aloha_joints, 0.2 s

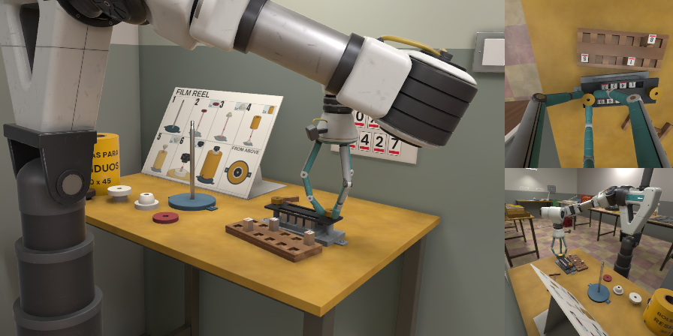R joints 51 55 -54 105 -111 97 163, 467 -242 864, 0 0 -100, 52 85 0, 22, tips 0 -18 199, 15 8 199, -15 9 200. Torso joints 380. Base. Camera -329 -737 1162, 73 65 -23, 67 -74 3
[0.890, 0.955, -0.937, 1.834, -1.941, 1.694, 2.846, 0.13, 0.000, -0.018, 0.199, 0.015, 0.008, 0.199, -0.015, 0.009, 0.200, 0.380, 0.000, 0.000, 0.000]

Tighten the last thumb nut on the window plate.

[0.928, 0.967, -0.989, 1.830, -1.920, 1.669, 2.279, 0.14, 0.000, -0.020, 0.199, 0.017, 0.008, 0.199, -0.015, 0.010, 0.199, 0.379, 0.000, 0.000, 0.000]
